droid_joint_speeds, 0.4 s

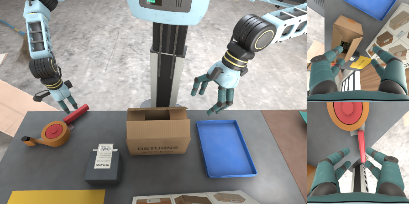R joints 55 66 -83 95 -107 67 -24, 436 -349 125, 0 1 -100, -56 -83 -1, 36, tips 19 -26 131, 19 26 131, -19 26 131, -19 -26 131. L joints 92 76 -96 131 -96 67 96, 419 209 321, 24 -24 -94, 76 65 3, 67, tips 19 41 131, 19 -41 131, -19 -42 131, -19 42 131. Torso joints 841. Base. Camera 781 127 739, -59 -15 -79, -25 97 1

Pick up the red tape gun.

[-0.01, 0.01, 0.00, -0.05, 0.02, -0.02, -0.15, 0.68, 0.000, 0.000, 0.000, 0.000, 0.000, 0.000, 0.000, 0.000, 0.000, 0.000, 0.000, 0.000, -0.01, 0.00, 0.01, 0.01, -0.01, 0.00, 0.09, 0.40, 0.000, 0.000, 0.000, 0.000, 0.000, 0.000, 0.000, 0.000, 0.000, 0.000, 0.000, 0.000, 0.000, 0.000, 0.000, 0.000]
